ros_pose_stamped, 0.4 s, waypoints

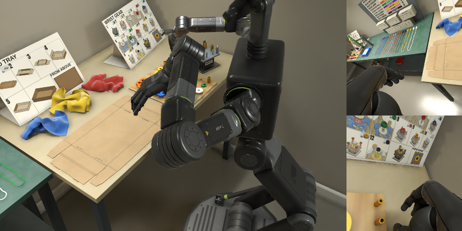R 452 -562 116, 0 0 -100, 58 -81 0, 14, tips 15 26 125, 15 67 126, 6 43 73, -10 40 65, -22 39 57. L 278 239 387, 0 1 -100, -94 -34 0, 96, tips 15 12 123, 21 -106 124, 4 -106 125, -13 -107 122, -28 -104 102. Base. Camera -34 1056 1069, 23 -74 -64, -96 -27 -3
right_pose: {position: {x: 0.4525, y: -0.5621, z: 0.1164}, orientation: {x: 0.952, y: 0.305, z: -0.001, w: 0.001}}
right_gripper: {position: 0.0140}
right_thumb: {thumb_x: 0.0151, thumb_y: 0.0263, thumb_z: 0.1246}
right_index: {index_x: 0.0152, index_y: 0.0673, index_z: 0.1258}
right_middle: {middle_x: 0.0063, middle_y: 0.0432, middle_z: 0.0732}
right_ring: {ring_x: -0.0099, ring_y: 0.0400, ring_z: 0.0651}
right_little: {little_x: -0.0216, little_y: 0.0392, little_z: 0.0574}
left_pose: {position: {x: 0.2782, y: 0.2389, z: 0.3866}, orientation: {x: -0.819, y: 0.574, z: 0.002, w: 0.002}}
left_gripper: {position: 0.0960}
left_thumb: {thumb_x: 0.0150, thumb_y: 0.0120, thumb_z: 0.1231}
left_index: {index_x: 0.0211, index_y: -0.1056, index_z: 0.1242}
left_middle: {middle_x: 0.0040, middle_y: -0.1062, middle_z: 0.1253}
left_ring: {ring_x: -0.0125, ring_y: -0.1069, ring_z: 0.1215}
left_little: {little_x: -0.0281, little_y: -0.1044, little_z: 0.1022}
base: {forward: 0.0000, left: 0.0000, turn_left: 0.000}

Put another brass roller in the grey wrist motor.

right_pose: {position: {x: 0.4621, y: -0.5543, z: 0.0746}, orientation: {x: 0.953, y: 0.304, z: 0.000, w: 0.002}}
right_thumb: {thumb_x: 0.0152, thumb_y: 0.0261, thumb_z: 0.1247}
right_index: {index_x: 0.0144, index_y: 0.0674, index_z: 0.1257}
right_middle: {middle_x: 0.0063, middle_y: 0.0434, middle_z: 0.0737}
right_ring: {ring_x: -0.0099, ring_y: 0.0402, ring_z: 0.0655}
right_little: {little_x: -0.0206, little_y: 0.0391, little_z: 0.0601}
left_pose: {position: {x: 0.2777, y: 0.2393, z: 0.3866}, orientation: {x: -0.819, y: 0.574, z: 0.002, w: 0.002}}
